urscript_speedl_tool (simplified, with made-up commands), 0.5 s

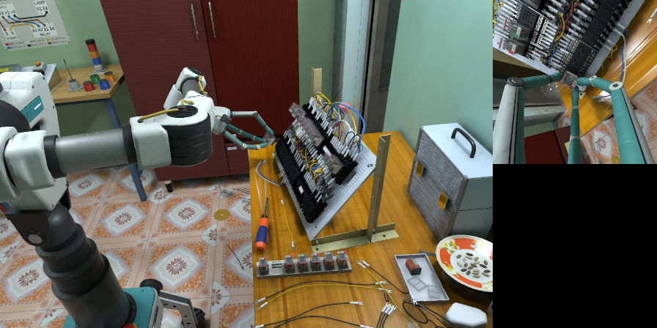R -1 572 938, 80 59 11, -59 80 -8, 19, tips 0 -30 200, 7 5 200, -7 5 199. Base. Camera 672, -6 57 82, 99 11 0

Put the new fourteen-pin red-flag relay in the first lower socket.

speedl(in_tool([-0.001, 0.000, 0.025, 0.00, 0.00, 0.00]), a=5)
rq_move(248)
set_thumb([0.000, 0.000, 0.000])
set_index([0.000, 0.000, 0.000])
set_middle([0.000, 0.000, 0.000])
set_base([0.000, 0.000, 0.000])
